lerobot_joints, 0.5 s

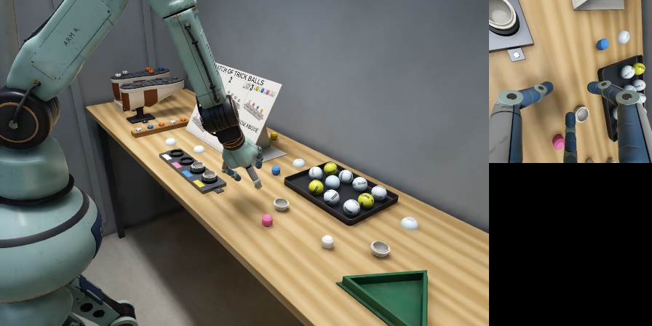R joints 7 29 124 103 20 -79, 484 22 81, 42 27 -86, 83 -50 25, 61, tips 0 -39 147, 33 19 146, -33 19 146. Torso joints 286. Base. Camera 147 -823 585, 31 83 -46, 94 -35 0
{"j1.pos": 6.7, "j2.pos": 29.1, "j3.pos": 124.3, "j4.pos": 103.4, "j5.pos": 20.0, "j6.pos": -78.9, "grip.pos": 43, "thumb_x.pos": 0.0, "thumb_y.pos": -38.8, "thumb_z.pos": 146.7, "index_x.pos": 33.4, "index_y.pos": 19.0, "index_z.pos": 146.3, "middle_x.pos": -33.4, "middle_y.pos": 19.3, "middle_z.pos": 146.3, "t1.pos": 285.9, "forward.pos": 0.0, "left.pos": 0.0, "turn_left.pos": 0.0}

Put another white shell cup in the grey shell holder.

{"j1.pos": 13.4, "j2.pos": 34.3, "j3.pos": 117.5, "j4.pos": 105.4, "j5.pos": 18.1, "j6.pos": -75.6, "grip.pos": 43, "thumb_x.pos": 0.0, "thumb_y.pos": -39.2, "thumb_z.pos": 146.5, "index_x.pos": 33.1, "index_y.pos": 18.9, "index_z.pos": 146.4, "middle_x.pos": -33.3, "middle_y.pos": 19.4, "middle_z.pos": 146.4, "t1.pos": 285.9, "forward.pos": 0.0, "left.pos": 0.2, "turn_left.pos": 0.0}
